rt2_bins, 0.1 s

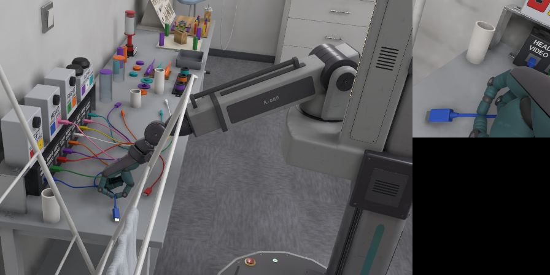R 563 350 28, -12 31 -94, 93 37 0, 0, tips 19 40 103, 22 54 103, 7 33 70, -8 29 64, -17 31 57. Base. Camera 51 1366 874, 22 -85 -48, -95 -30 10

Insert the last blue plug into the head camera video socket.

0 128 126 125 129 128 127 255 128 128 128 128 128 128 128 128 128 128 128 128 128 128 128 128 128 128
